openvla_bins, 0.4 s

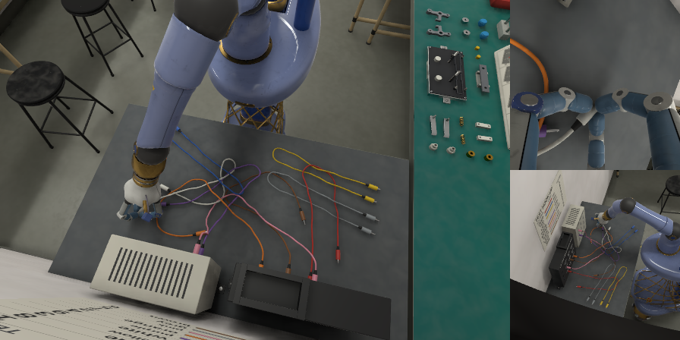R -325 125 798, -38 69 62, -91 -38 -13, 7, tips 0 -12 132, 9 4 131, -10 8 133. Base. Camera 809, 2 -39 -92

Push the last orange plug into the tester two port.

110 121 129 128 148 177 0 128 128 128 128 128 128 128 128 128 128 128 128
